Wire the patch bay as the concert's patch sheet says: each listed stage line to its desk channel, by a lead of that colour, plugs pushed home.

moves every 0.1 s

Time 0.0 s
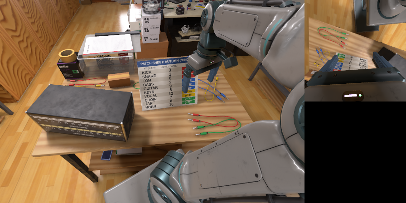C549 R539594351500600499412500452110e540523264 E471549

hold
R500498500
R500492500e500493500
R500485500e500484500
R500479500e500478500
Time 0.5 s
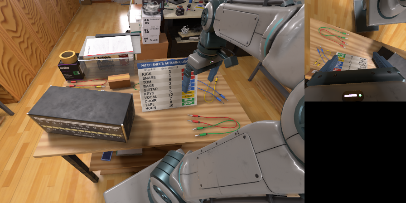C549 R539594351500600499412500452110e540524264 E471549

R500474500e500478500
R500474500e500479500
R500477500e500479500
R500479500e500479500
R500479500e500479500
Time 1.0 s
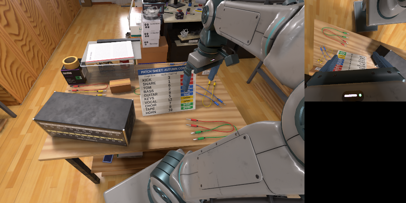C549 R539592351500600499412500452110e540524264 E471549

R500480500e500479500
R500480500e500479500
R500479500e500479500
R500479500e500479500
R500481500e500479500
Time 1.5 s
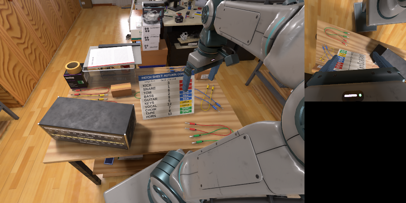C549 R539592351500600499412500452110e540524264 E471549

R500487500e500479501
R500494500
hold
hold
hold
hold
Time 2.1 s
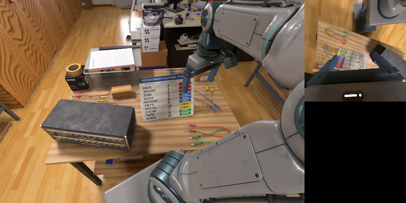C549 R539594351500600499412500452110e540523264 E471549

R496499506500500500496
R492499514500499500489
R490499529501498500500
R489498541501498500492
R489497548
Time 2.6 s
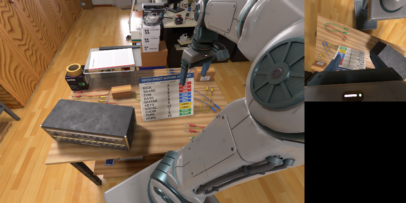C549 R536594360500600500413500450091e531519276 E471549

R489496549501498500500
R488494550501498500489e424505560
R484493555501498500500e437514563
R476493556501497501484e457518556
R465491547502496501500e472516538
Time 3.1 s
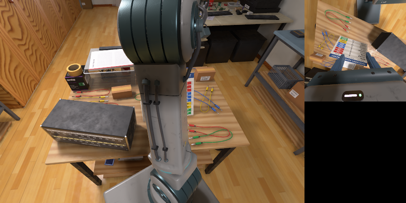C549 R527591389500600500415500447064e498523306 E471549

R457488534502496501480e480512522
R453485525503495502500e484509514
R455485528502495502484
R458486540502495501500
R463488548502496501488
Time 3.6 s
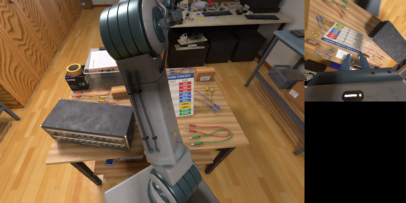C549 R506584405497600503420500440028e488530320 E471549

R468490548502496501500
R476491539501497501496
R484494527501498501500
R491497516
R497498506
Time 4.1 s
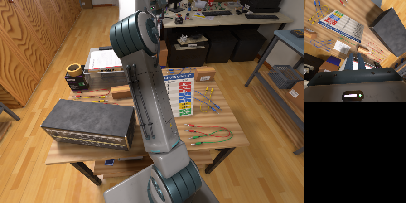C549 R493580425496600505423500436012e487542337 E471549

hold
hold
R500500500
E496500
E482501
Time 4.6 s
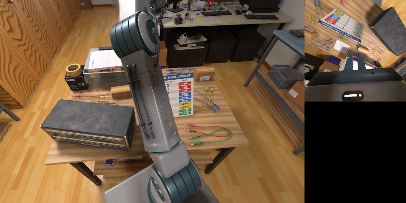C549 R491580426496600505424500435012e486542337 E471549

E459501
E430502
E401503
E374504
E353505
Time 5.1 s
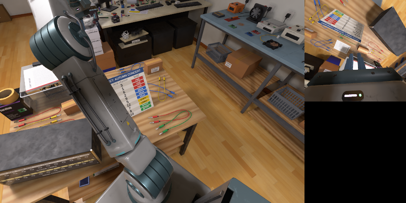C550 R407580405494600503460500409012e441542322 E445550

E338505
E329506
E327506
E332506
E344505
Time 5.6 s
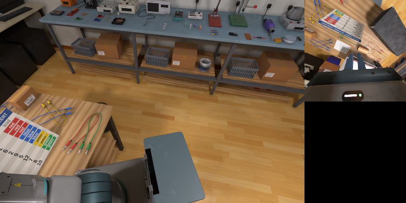C552 R305579270494600497546500411012e390542245 E393552

E362504
E386503
E415503
E446502
hold
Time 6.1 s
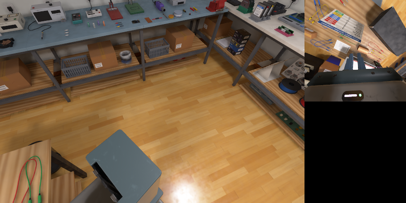C553 R311579170496600495584500446012e397541191 E364553

hold
hold
hold
hold
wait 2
B494500493
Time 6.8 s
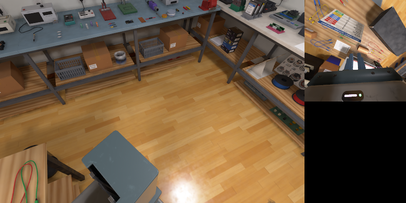C553 R312579166496600494585500448012e398541188 E362553

B481500477
R501499503 B465501458
R501498506499500500500 B455502444
B453503442
B459502451
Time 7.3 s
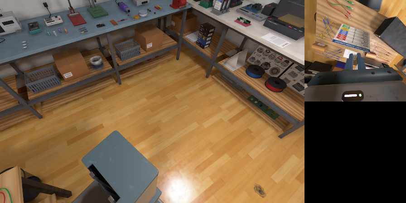C553 R312579166496600494585500448012e398541185 E362553

B473501470
R500500497 B489500490
R499501495
hold
hold
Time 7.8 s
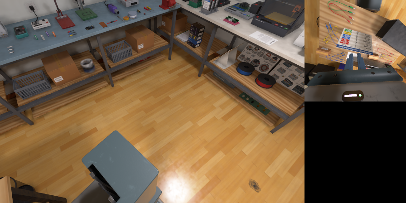C553 R312579165497600494585500448012e398541189 E362553

hold
hold
hold
hold
hold
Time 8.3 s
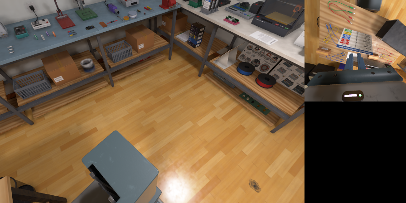C553 R312579166496600494585500448012e398541188 E362553

E508500
E525500
E550500
E577501
E604501
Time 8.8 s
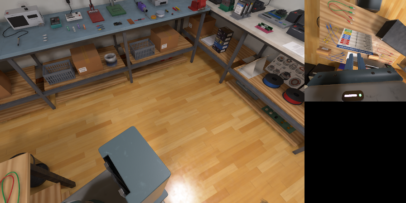C553 R302579207495600495572500431012e391541211 E375553

E628502
E648502
R500500499 E664502
E673502
E677502
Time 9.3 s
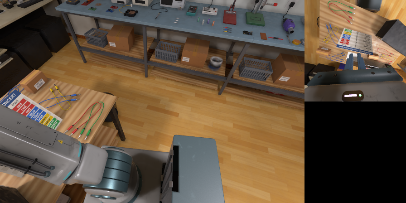C553 R346578356493600500499500400012e409541294 E422553

E674502
E666501
E652501
E634501
E610501
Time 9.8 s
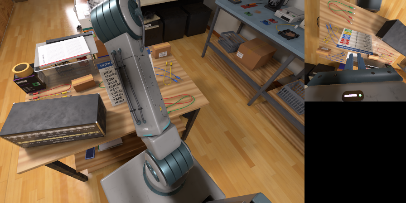C554 R487578427495600505425500434012e484541339 E469554

E583501
E553501
hold
hold
hold
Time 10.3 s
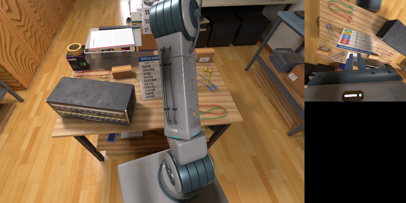C554 R534578424497600506412500453012e510541339 E483554

hold
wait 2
R501500499500499500503
R504500497500496500500
R507502494499493499509
R514512490500487500500
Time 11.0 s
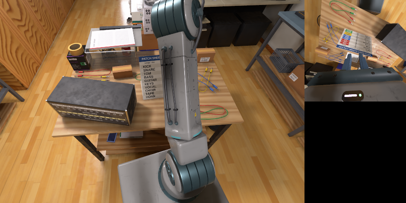C554 R536579422497600505415500447022e510540338 E483554

R518525486501483501503
R519542486504485503500
R516556488506489505503
R514563489507491506500e504492491
R514564489507492506500e507497497
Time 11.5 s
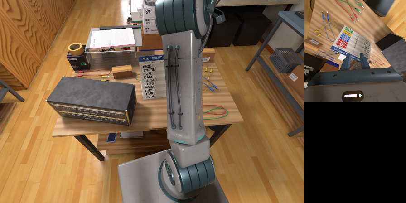C554 R544602416488599511429499429028e512534331 E483554

R515563489507492507500e512501503
R514563490507492508505
R514563490506492507500
R514563489506492507503
R514563489506492508500e527518522
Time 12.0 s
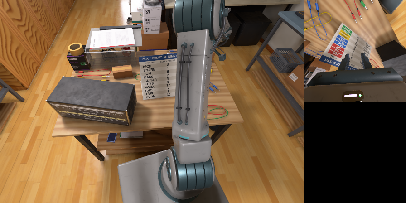C554 R552639410471593521442500419036e522538336 E483554

R515563489506492508503e530524525
R514563489506492508500e534529526
R514563488506492509503
R514563488505492509500
R514563489505492509500
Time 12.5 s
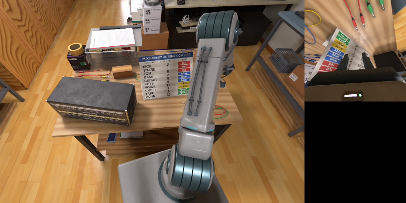C554 R559673404453585524454499411042e541554350 E483554

R512563489504493508500e538549521
R511562490503494507503e534553519
R507558494502496505500e527550515
R504552497502498502500e520543511
R502537498
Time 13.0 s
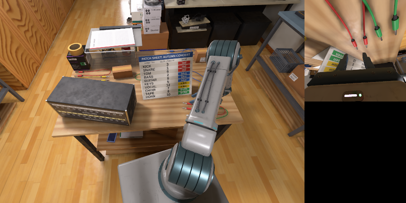C554 R563701400443579523462499408045e557580358 E483554

R501523499501500500500
R500510500
hold
hold
hold
hold
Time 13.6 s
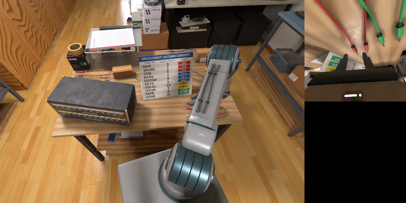C554 R563707400443579524462500408045e559585359 E483554

R501501500499500500494
R501503500
R501505501500500500494
R501506501
R502506500
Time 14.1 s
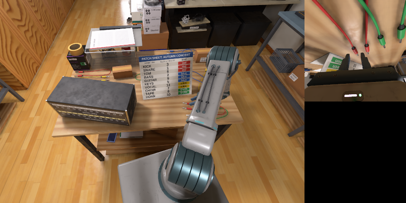C554 R564709400443579523462500408033e560587360 E483554

R502506500500501500500
R501506501
R500506501
R500506500
R499505500
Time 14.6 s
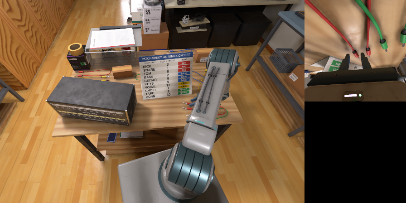C554 R564712400443579524461500408033e561590360 E483554

R498504501
R496504501
R495504502
R495503502
R496503502
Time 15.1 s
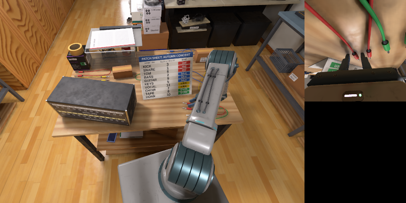C554 R562715401443579524461500408033e560591361 E483554

R496503501
R500500500
hold
hold
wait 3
R500501500
